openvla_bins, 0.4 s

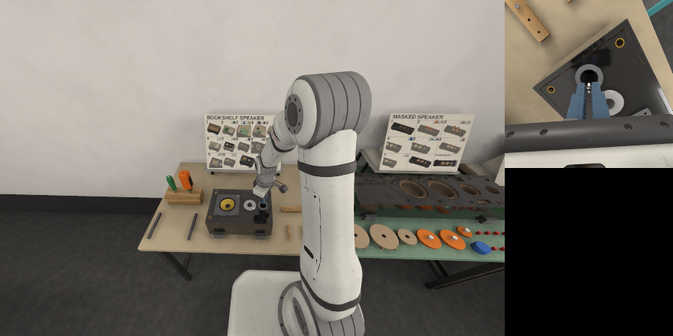R 50 145 769, 1 71 71, -53 60 -60, 8. Base. Head 2 44. Camera 816, 0 -72 -70

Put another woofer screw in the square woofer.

58 141 109 128 128 128 0 128 128 128 128 128
